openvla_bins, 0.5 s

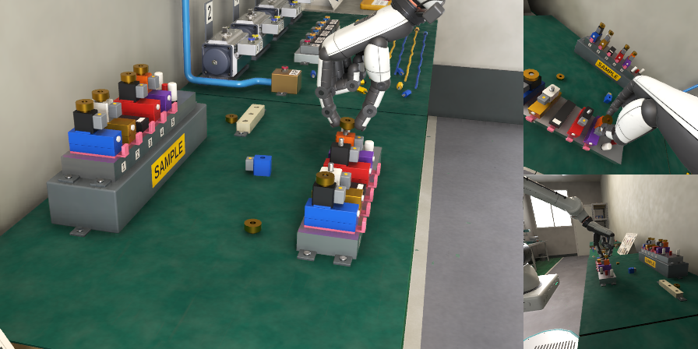R 143 -96 1155, -3 91 42, -97 -14 22, 10, tips 22 44 176, 22 85 177, 9 64 89, -15 61 79, -31 59 72. Base. Camera 517, 2 -91 -41

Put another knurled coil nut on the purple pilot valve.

127 118 123 128 128 128 0 128 128 128 128 128 128 128 128 128 128 128 128 128 128 128 128 128 128
